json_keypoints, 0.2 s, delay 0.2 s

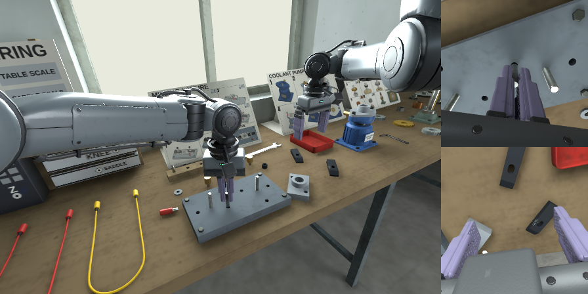R 248 -333 126, 0 0 -100, 0 -100 0, 94. L 169 20 66, 0 0 -100, 49 87 0, 9. Base. Camera -207 185 414, 82 -34 -46, -42 -90 -7
{"right": {"points": [248.2, -333.1, 246.0, 248.4, -276.0, 126.1, 248.4, -390.0, 126.0]}, "left": {"points": [169.3, 20.2, 185.9, 176.2, 32.7, 66.0, 162.2, 7.9, 65.9]}, "base": [0.0, 0.0, 0.000]}

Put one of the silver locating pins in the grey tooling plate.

{"left": {"points": [168.9, 20.5, 175.6, 173.8, 29.4, 55.6, 163.8, 11.6, 55.6]}, "base": [-0.1, -0.2, 0.000]}
